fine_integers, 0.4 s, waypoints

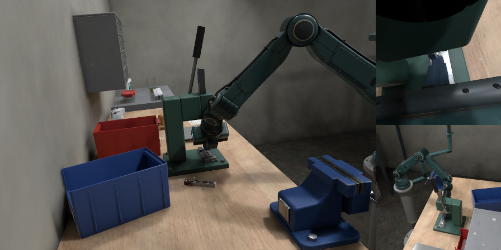R 546 131 57, 51 -51 -69, -70 -71 0, 0. Camera 12 929 418, 58 -76 -28, -81 -58 -9
54572,13113,5746,24442,-10045,10373,0

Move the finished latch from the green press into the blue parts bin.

54572,13123,5753,24447,-10042,10373,2700
